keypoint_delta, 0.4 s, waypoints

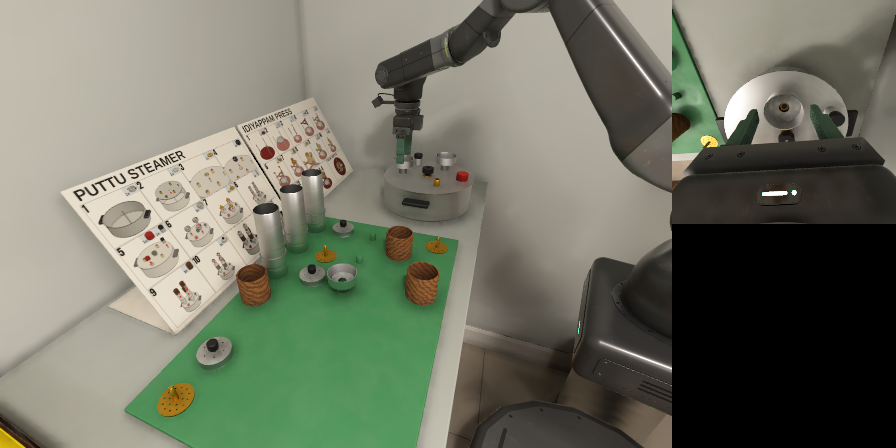R 186 323 942, 0 100 0, 40 0 92, 74. Base. Camera 468, -2 50 86, 100 4 0

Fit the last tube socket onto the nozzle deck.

R482468461 B500500500
